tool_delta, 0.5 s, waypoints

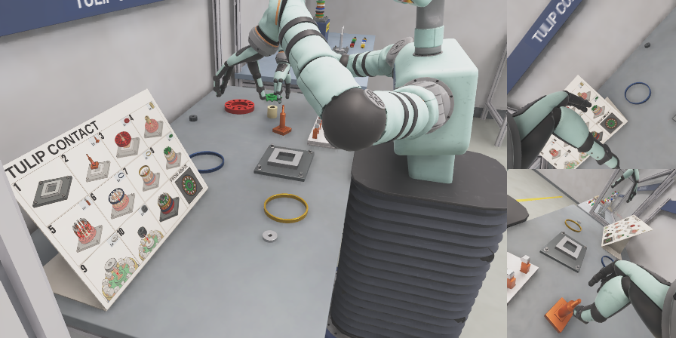R 105 435 1203, 12 99 -8, -54 -1 -84, 26, tips 13 12 104, 13 66 105, 5 37 62. L -26 276 793, 0 100 0, 95 0 -30, 81, tips 13 10 103, 18 -89 104, 3 -89 105. Base. Camera 563, 0 51 86, 100 -1 0

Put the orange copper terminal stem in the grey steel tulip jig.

R500500501500499499503t500498500i500502500m500500499 L500501500 B500500500
